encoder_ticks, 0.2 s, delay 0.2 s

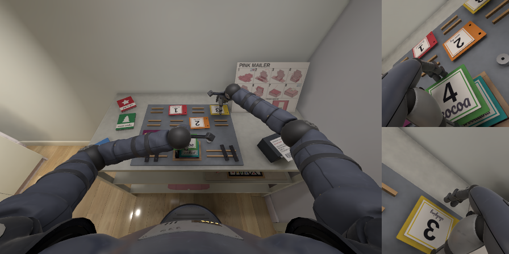R joints 64 24 -71 58 43 -53 40, 732 -184 52, 1 0 -100, 100 0 1, 96, tips 15 -9 124, 24 102 125, 6 102 125, -10 40 66, -21 39 60. L joints 48 23 -73 120 17 -101 77, 448 21 91, 1 0 -100, -100 -1 -1, 86, tips 15 4 124, 24 -97 125, 6 -97 125, -10 -42 56, -22 -42 51. Torso joints 712. Base. Head 0 52. Camera 125 -1 616, 61 0 -79, 0 -100 0
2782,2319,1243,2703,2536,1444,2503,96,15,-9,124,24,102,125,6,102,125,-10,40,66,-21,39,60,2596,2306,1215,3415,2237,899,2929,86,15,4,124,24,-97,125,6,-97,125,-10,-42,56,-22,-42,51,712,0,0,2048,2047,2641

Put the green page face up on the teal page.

2781,2320,1243,2703,2536,1445,2503,96,15,-8,124,24,102,125,6,102,125,-10,40,66,-21,39,60,2593,2288,1207,3418,2229,886,2934,71,16,-6,126,24,-92,126,6,-92,125,-11,-43,56,-21,-42,51,712,0,0,2048,2048,2639
